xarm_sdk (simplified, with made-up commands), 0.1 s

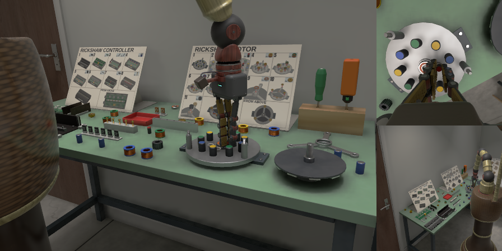R 74 -610 55, 0 -1 -100, -93 -36 0, 11. Base. Camera -678 -414 361, 94 -11 -32, -13 -99 -5
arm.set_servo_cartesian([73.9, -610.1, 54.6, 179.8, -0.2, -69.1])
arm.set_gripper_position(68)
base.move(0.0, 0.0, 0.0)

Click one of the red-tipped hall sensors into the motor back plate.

arm.set_servo_cartesian([73.6, -611.2, 55.0, 179.7, -0.3, -69.1])
arm.set_gripper_position(0)
base.move(0.0, -0.1, 0.0)
